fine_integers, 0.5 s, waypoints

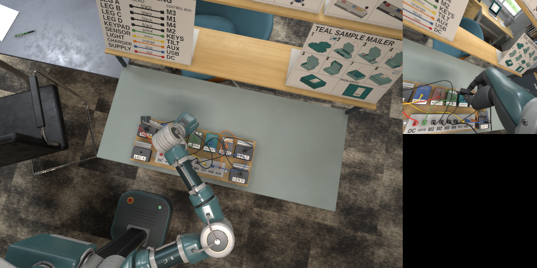R 579 -251 1181, -12 5 -99, 93 -35 -12, 0, tips 14 38 124, 16 59 126, 6 45 62, -10 43 56, -22 41 51. Base. Camera 414 -369 2155, 16 4 -99, 22 -97 -1
57873,-25077,118086,-24931,-17328,1063,0,1434,3785,12370,1569,5854,12559,626,4540,6224,-1001,4273,5591,-2188,4137,5060,0,0,0

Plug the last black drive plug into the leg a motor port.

57875,-25072,113113,-24933,-17334,1068,0,1873,6641,11017,2180,2895,11107,621,4545,6222,-1018,4273,5585,-2142,4115,5089,-16,1,-4
